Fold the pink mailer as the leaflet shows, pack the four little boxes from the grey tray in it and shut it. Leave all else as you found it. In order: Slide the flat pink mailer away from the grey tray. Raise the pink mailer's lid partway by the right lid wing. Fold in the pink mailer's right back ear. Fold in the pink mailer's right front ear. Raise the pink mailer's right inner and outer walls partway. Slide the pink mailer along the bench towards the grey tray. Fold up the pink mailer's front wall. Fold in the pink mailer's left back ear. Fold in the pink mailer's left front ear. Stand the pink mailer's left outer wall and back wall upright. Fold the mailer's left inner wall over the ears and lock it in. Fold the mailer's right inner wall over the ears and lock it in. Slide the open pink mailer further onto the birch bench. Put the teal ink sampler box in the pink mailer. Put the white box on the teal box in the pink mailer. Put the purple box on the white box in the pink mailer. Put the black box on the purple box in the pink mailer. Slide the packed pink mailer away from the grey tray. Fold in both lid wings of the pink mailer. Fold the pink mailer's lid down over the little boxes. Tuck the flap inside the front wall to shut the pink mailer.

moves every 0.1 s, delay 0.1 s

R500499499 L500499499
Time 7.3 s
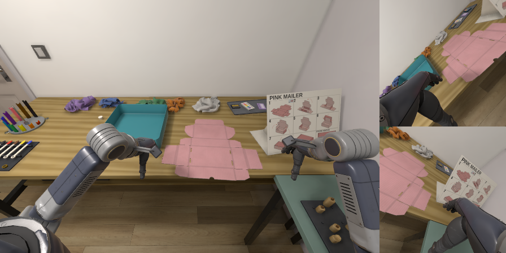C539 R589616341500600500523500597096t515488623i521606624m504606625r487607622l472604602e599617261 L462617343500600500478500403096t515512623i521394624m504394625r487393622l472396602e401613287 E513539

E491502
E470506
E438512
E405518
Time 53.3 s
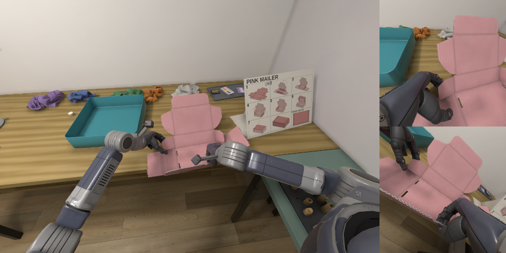C544 R522643344500600501485499599000t514538623i524550625m506552624r490543556l478542551e602598294 L470642364563578501523483404055t515488624i524417626m507419625r490460566l479461559e415623269 E490543

L527488494i500502499
L528493500e505494514
L525498505
L521503508
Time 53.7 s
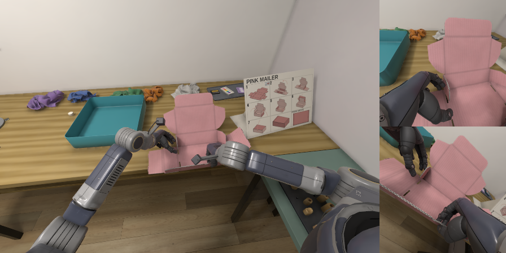C544 R522643344500600501485499599000t514538623i524550625m506551624r490543556l478542551e601597294 L482637363563578501523483404055t515488624i523418625m507419625r490460566l479461559e417622273 E490543

L516505508
L509504505i501501501
L503502502i501500501
L501501501
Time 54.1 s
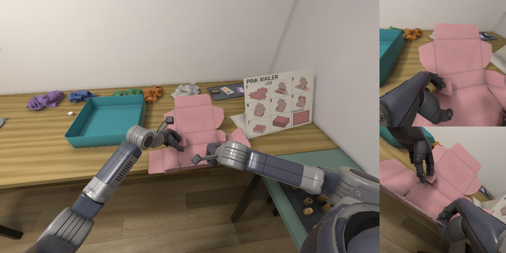C544 R522643344500600501485499599000t514538623i524550625m506551624r490543556l478542551e601597294 L487639366563578501523483404054t515488624i523419625m507418625r490460566l479461559e420621277 E490543

L495498497
L485494490i500499500
L474495488
L466501492
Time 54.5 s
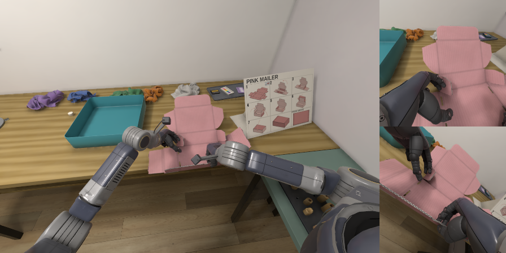C544 R522643344500600501485499599000t514538623i524550625m506551624r490543556l478542551e601597294 L485638365563578501523483404054t515488624i524419626m507418625r490460566l479461559e419621275 E490543

L467504495501501500500e488503486
L477503492502503501500
L487501486505506503500
L492500478509509505500
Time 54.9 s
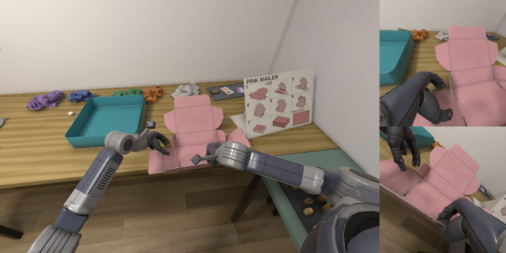C544 R522643344500600501485499599000t514538623i524550625m506551624r490543556l478542551e601598294 L472639361562578501520486403054t515488624i524418626m507418625r490460566l479461559e415624268 E490543

L494498473511512506500
L495498472512513506500
L496499472512513506500
L498500472512513505500
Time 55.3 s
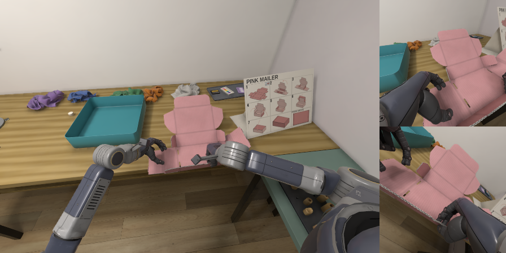C544 R522643344500600501485499599000t514538623i524550625m506551624r490543556l478542551e601598294 L469639350555583505503503400054t515488624i524418626m507418625r490460566l479461559e415630256 E490543

L502502470513513505500e514513465
L507505469513512505500
L516505474513511505500
L526504484513510505500
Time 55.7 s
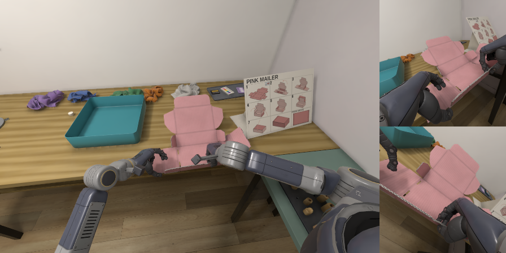C544 R522643344500600501485499599000t514538623i524550625m506551624r490543556l478542551e601597294 L471641338550586512484522404054t515488624i524418626m507418625r490460566l479461559e423636240 E490543

L528502496510508504500
Rt503533483i494481489 L523500508506505502500
L513497516503503501500
L501493521
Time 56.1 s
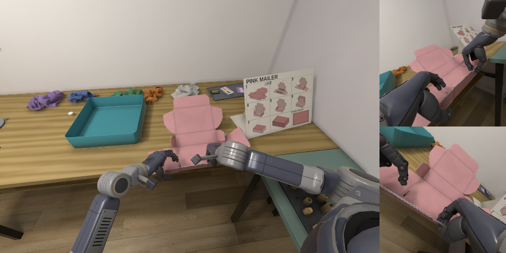C544 R522643344500600501485499599000t514538623i523550625m506551624r490543556l478542551e601598294 L481641338548586518473534410054t515488624i524418626m507418625r490460566l479461559e429638237 E490543

L497490523
L501490525
L509491524
L517493520
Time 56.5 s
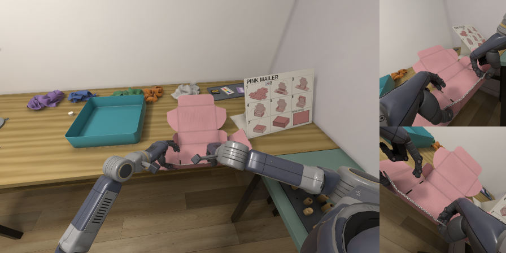C544 R522643344500600501485499599000t514538623i523551625m505551624r490543556l478542551e601597294 L482638349548586518473534410057t514490624i524418626m507418625r490460566l479461559e418633250 E490543

L523496514
L525497507t503497501
L523500501t503496501e505497512
L519501498
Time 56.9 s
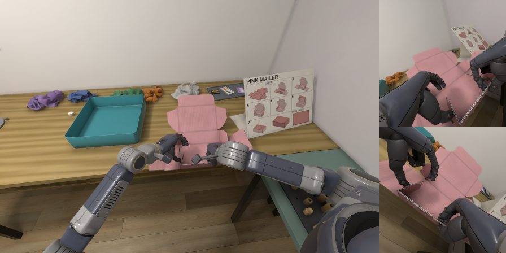C544 R522643344500600501485499599000t514538623i523551625m505551624r490543556l478542551e601597294 L491636354548586518473534410057t513490625i524418626m507418625r490460566l479461559e418629261 E490543

L513502497t503497500
L508502497t503498500
L503501497
L499500498t502501500
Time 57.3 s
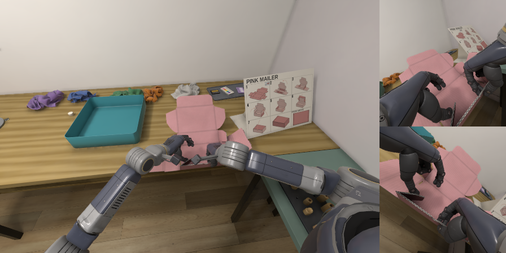C544 R522643344500600501485499599000t514538623i523551625m505551624r490543556l478542551e601597294 L497637354548586518473534410052t515486625i524418626m507418625r490460566l479461559e420629263 E490543

L490498500t502502499
L476497502t501502499
L468498497t500502500
L467501487t499502500
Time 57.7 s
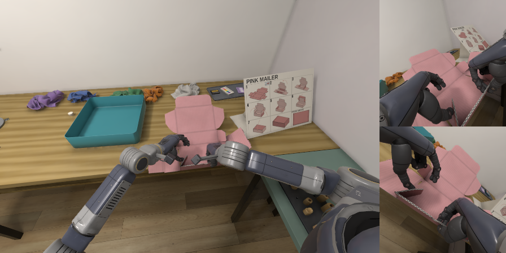C544 R522643344500600501485499599000t514538623i523550624m506551624r490543556l478542551e601597294 L490636354548586518473534410053t517487624i524418626m507418625r490460566l479461559e418629261 E490543

L476501485
L489500491t499501500
Lt499500500
Rt502533483
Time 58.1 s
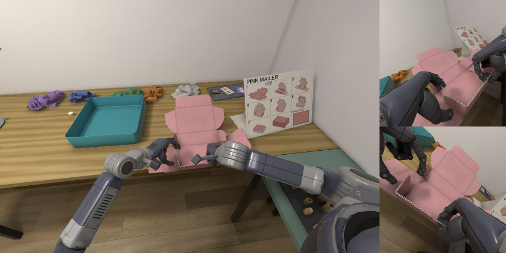C544 R522643344500600501485499599000t514538623i523550624m506551624r490543556l478542551e601598294 L482637350548586518473534410055t516488624i524418626m507418625r490460566l479461559e417632253 E490543

L500500500
hold
L492499498t500506500i500493500m500493500e495499498
L473498495t500513500i500486500m500486500e492500488
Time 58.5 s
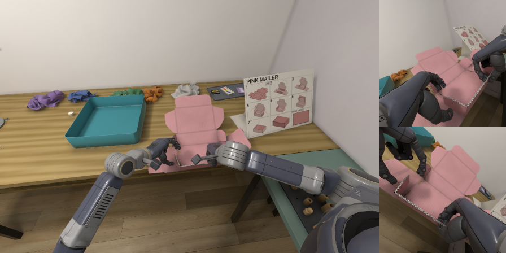C544 R522643344500600501485499599000t514538623i523550624m506551624r490543556l478542551e601597294 L482637350548586518473534410055t515489624i524418626m507418625r490460566l479461559e417631253 E490543

L456499492502498498500e496504475
L449501489505495495500
L452504488508492492500t500503500
L458506490510490490500
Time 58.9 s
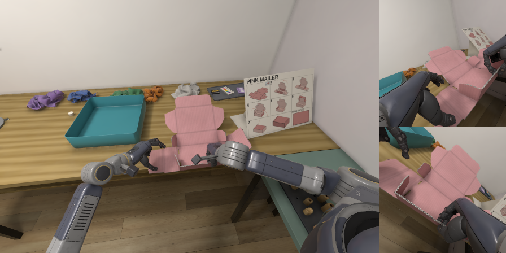C544 R522643344500600501485499599000t514538623i523550624m506551624r490543556l478542551e601597294 L466637347550583523478538410080t515501624i524405626m507405626r490460566l479461559e417634242 E490543

L465510493511489490500
L472519498511489490500
L482525502509490492500
L498524504505494496500
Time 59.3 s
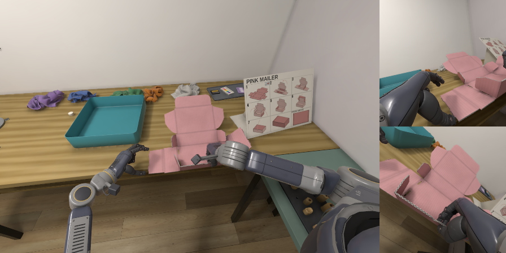C544 R522643344500600501485499599000t514538623i523550624m506551624r490543556l478542551e601597294 L449643346557568547502556417082t515502624i524405626m507405625r490460566l479461559e440639230 E490543

L510518506502498499500
L516510506
L513502504499499497500
L504493503498496491500
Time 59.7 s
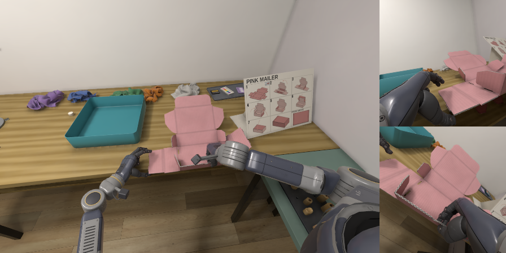C544 R522643344500600501485499599000t514538623i523550624m506551624r490543556l478542551e601597294 L454649349557565551507558419082t515502624i524405626m507405625r490460566l479461559e446639229 E490543

L495487502497493487500
L493484502496492485500
R499500502499499500500 L494486502494492485500
R497500510499497500500 L495489503492492486500
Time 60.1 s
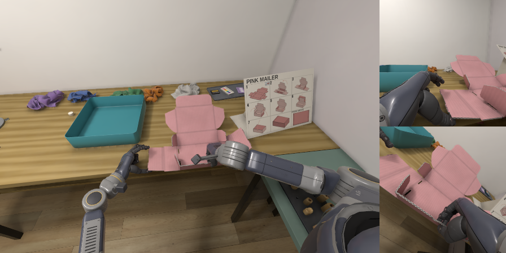C544 R522643344500600501485499599000t514538623i523550624m506551624r490543556l478542551e601597294 L452644350564555553526550417083t515502624i524405626m507405625r490460566l479461559e448639229 E490543

R496500517498495500500e497491510 L497492505490493488500t501499500
R496500521498494500500e497489511 L498495507488493490500
R496500520499495500500e496494509 L498497508487493491500
R497503511499497500500e498498505 L499496510487495491500
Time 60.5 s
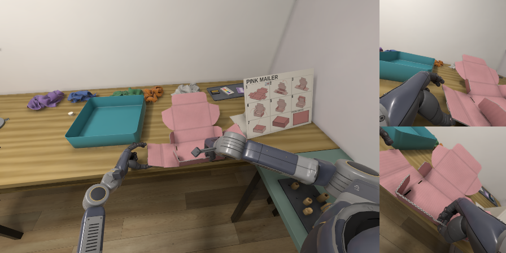C544 R520643352501600499478501598000t513538623i523550624m505551624r490543556l478542551e600595298 L451641353567553552542531415082t515502624i524405626m507405625r490460566l479461559e444639229 E490543

R499506503 L500495512488497491500
R500508500 L501494515489501491500e451490523
R500510499 L505493518489504491500t501499501e450485532
R501510498 L512492523488507490500e455480540
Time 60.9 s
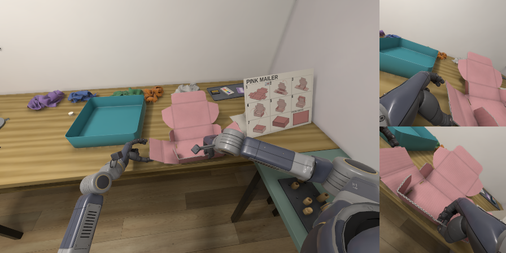C543 R520643355500600500477500597000t514537623i523550624m505550623r490543556l478542551e599594300 L452639359573553543545510411083t514503624i524405626m507405625r490460566l479461559e426637237 E490543

Rt507536480i496482491m499485491 L519492525487508489500
L522495525486507489500
L523500523486506490500
L523504522486503490500t503497500
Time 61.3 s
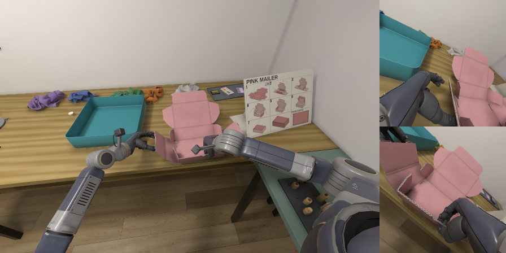C543 R520644355500600500477500597000t515537623i522551625m506551623r490543556l478542551e599594300 L461636369585547524534485407083t514502625i524405626m507405625r490460566l479461559e410628255 E490543

L523510522487502491500
L526517525493505494500
L524518524498506497500t502499500
L513511514500503499500
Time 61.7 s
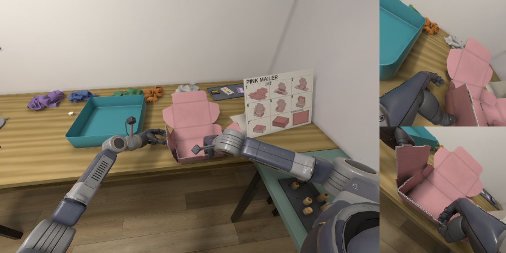C543 R520644355500600500476500597000t515537623i522551625m506551623r490543556l478542551e599594299 L472641379591539511525468409081t516501624i524405626m507405625r490460566l479461559e412621271 E490543

hold
L500501499500500500500
Lt500499500
hold
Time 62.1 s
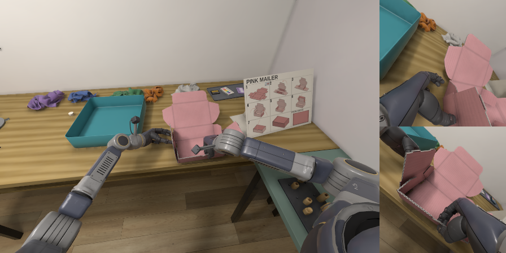C543 R520643355500600500476500597000t515538623i522551625m506551623r490543556l478542551e599594299 L473643381592538509522467408081t516501624i524405626m507405625r490460566l479461559e414619275 E490543

L501500500
L503501503501504500500t500501500
L507502506504512500500
L509503509506516499500t499501500
L510502509506516499500
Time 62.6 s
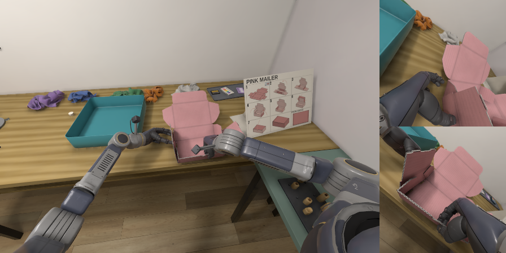C543 R520643355500600500476500597000t515538623i522551625m506551623r490543556l478542551e599594299 L474643381592538505517469407082t516501624i524405626m507405625r490460566l479461559e416617279 E490543

R500510498497500500500 L510500506506513500500
R500509499495500499500 L509498502505508500500t500498501
R500509500493501498500 L507495496504504500500t500497501
R500509501492501498500 L506491491503501501500
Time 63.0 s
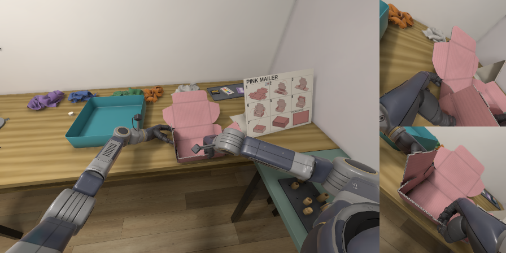C544 R520643355500600498476502597000t515538623i522551625m506551623r490543556l478542551e599594300 L478643384592537487495477403083t515503624i524404626m507405625r490460566l479461559e422612287 E490543

R500510501491501499500 L506491489499501501500t501501500i500499500
R500509501490501499500 L506492490495502499500t502498500i500503500m500502500e492498498
R500509500491501498500 L505493491491502498500t502492501i500506501m500505500r500500497l500500498
R500509500493501498500 L504493491489502497500t502487501i500509501m499508500
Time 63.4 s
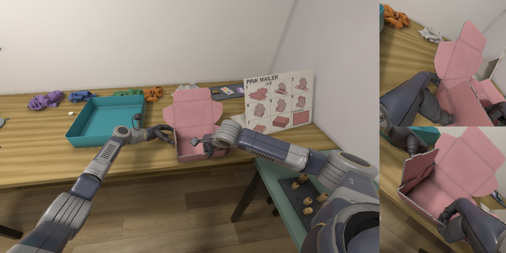C544 R520643356502599489478511597000t515537623i522551625m506551623r490543556l478542551e597592304 L480641380592537485493478403081t513499625i523403625m507405625r490460566l479461559e419613285 E490543

R500509498495500499500 L504493490488502496500t503493501i500506501m500504500r500500497l501500497
L505494490487501496500t504499500r500500497
L505496493490501497500t504504500i500501500r500500497l501499498
L505498495t504506499i500499499m499502500r500500497l500500498
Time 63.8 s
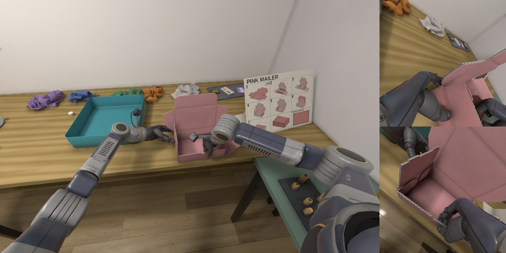C544 R520643357503598482479518596000t515537623i522550625m506551623r490543556l478542551e595591305 L480637377593530478490463408067t511490626i523409626m507407625r490460563l479461557e418611286 E490543

Lt503506499r500499498l500499498
Li500498500r499499500
Lt502504500m500502501l500500501
R500509498496500499500 Lt501504500i500499500r500500502l500501502
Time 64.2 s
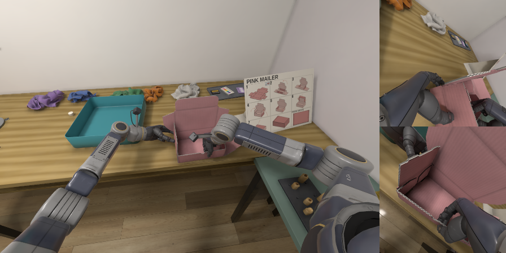C544 R520643357503598482479518596000t515538623i522550625m506551623r490543556l478542551e595591305 L481636376593527476489458410074t514495625i523408625m506405625r490459560l479459554e418611286 E490543

R500509499492500498500 Lr500500503l500501503
R500509500491500498500 L504500497499499500500
R500509500491500499500e491497508 L505500497498498501500r500500502
R500509499493500499500 L506499497496493502500t501502500i500499500
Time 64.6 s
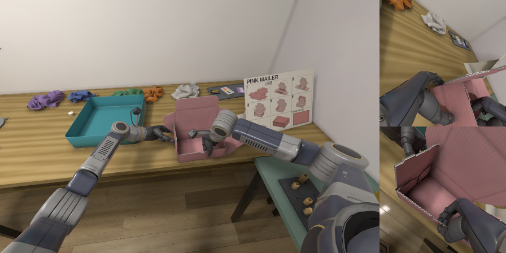C544 R520643357505597475479525595000t515537623i522550625m506551623r490543556l478542551e593589308 L481636376594527477490458410077t514498625i523407625m506404625r490459563l478460557e418611286 E490543

L508498496494488503500l501500501
L510498495496486504500r500500501
L512499495500486505500m500503500
L513501495504487507500
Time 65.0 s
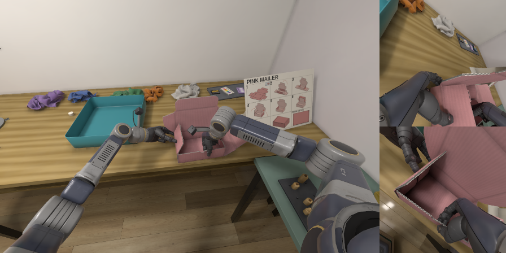C544 R520643358505595471479530593000t515537623i522550625m506551623r490543556l478542551e592588309 L482636376595530490506453412077t510498624i523407625m506404625r490459564l479460558e415614281 E490543

L513502494508488507500e494509486
L511503494510490507500
L509504495511493506500
L509505495512494505500
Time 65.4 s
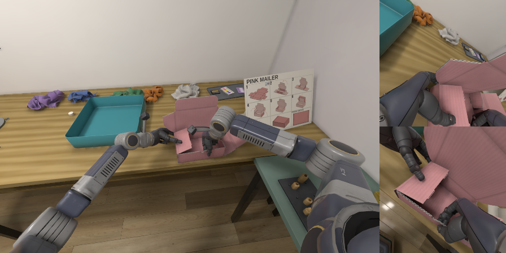C544 R519643358505595471479530593000t515538623i522550625m506551623r490543556l478542551e591588310 L485637375591540509525463411081t516501625i523406625m506403625r490459564l479460558e412617276 E490543

L508505495511495505500
L507504496508497504500
hold
hold
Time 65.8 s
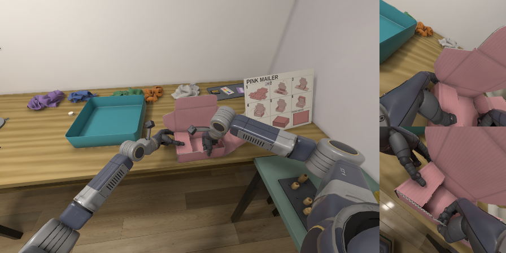C544 R520643358505595471479530593000t515538623i522550625m506551623r490543556l478542551e591588310 L486639375587544521533478408081t518501625i523406625m506403625r490459564l479460558e413622271 E490543

R500506497t505533484i497483492m499486492
R500504498t502516494i499492496m499494496
R500502500t500499500i500500499m501500500
R500499500t501498500i500502500m501502500
